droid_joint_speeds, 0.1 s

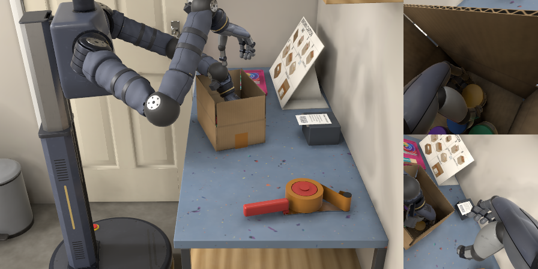R joints 66 55 -28 115 79 -94 17, 501 -249 362, 8 4 -100, 87 49 9, 60, tips 15 9 125, 21 84 125, 4 84 125, -12 85 121, -27 87 109. L joints 62 5 -79 79 47 -64 51, 527 -138 42, -21 -12 -97, -88 45 14, 39, tips 15 -20 124, 21 -74 126, 4 -73 125, -12 -67 122, -28 -69 109. Torso joints 734. Base. Camera 209 -1649 889, 11 87 -49, 99 -15 -4

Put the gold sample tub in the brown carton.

[0.00, 0.00, 0.00, 0.00, 0.00, 0.00, 0.00, 0.37, 0.000, 0.000, 0.000, 0.000, 0.000, 0.000, 0.000, 0.000, 0.000, 0.000, 0.000, 0.000, 0.000, 0.000, 0.000, 0.00, 0.00, 0.00, 0.00, 0.00, 0.00, 0.00, 0.75, -0.006, 0.078, 0.024, 0.003, -0.048, 0.014, 0.002, -0.036, 0.013, 0.000, 0.000, 0.000, 0.000, 0.000, 0.000, 0.000, 0.000, 0.000, 0.00]
